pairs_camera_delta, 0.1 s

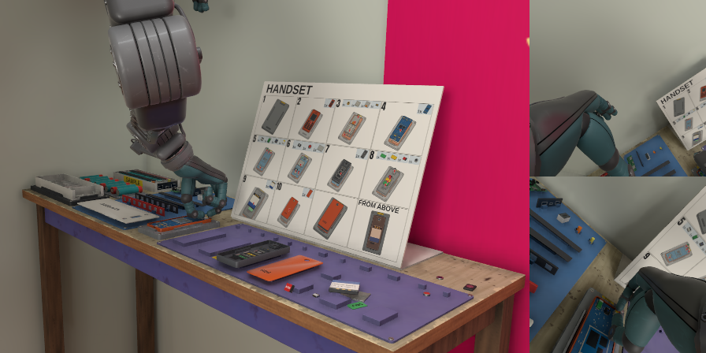R -114 87 1096, 10 99 10, 78 -14 61, 1, tips 17 34 106, 19 56 108, 6 44 63, -10 43 56. L -174 -362 1132, -2 98 18, -72 11 -68, 96, tips 15 12 123, 21 -106 124, 4 -106 125, -13 -107 122. Base. Camera 296, 2 -98 -18

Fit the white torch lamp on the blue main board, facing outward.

R: grip=+4 thumb thumb_x=+0 thumb_y=-1 thumb_z=+0 index index_x=-1 index_y=+5 index_z=+0 middle middle_x=+0 middle_y=+0 middle_z=+4 ring ring_x=+0 ring_y=-1 ring_z=+4 | L: position x=+0 y=+0 z=+0 | base forward=+0 left=+0 turn_left=+0.0
